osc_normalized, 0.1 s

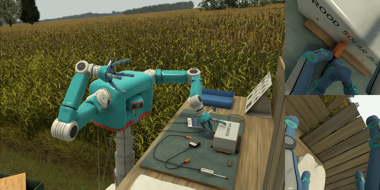R 316 -373 497, 97 23 -7, 24 -95 18, 126, tips 0 -73 123, 72 0 123, 0 72 123, -72 0 123. L 567 159 62, 54 7 -84, 83 10 54, 67, tips 0 98 106, 8 0 122, 0 17 79, -7 0 122. Base. Camera 964 -1226 783, -52 79 -33, 84 55 0

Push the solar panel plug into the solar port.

[0.000, 0.000, 0.000, 0.000, 0.000, 0.000, -1.00, 0.000, 0.000, 0.000, 0.000, 0.000, 0.000, 0.000, 0.000, 0.000, 0.000, 0.000, 0.000, -0.007, -0.004, 0.000, 0.000, 0.000, 0.000, -0.07, 0.000, 0.000, 0.000, 0.000, 0.000, 0.000, 0.000, 0.000, 0.000, 0.000, 0.000, 0.000, 0.000, 0.000, 0.000]
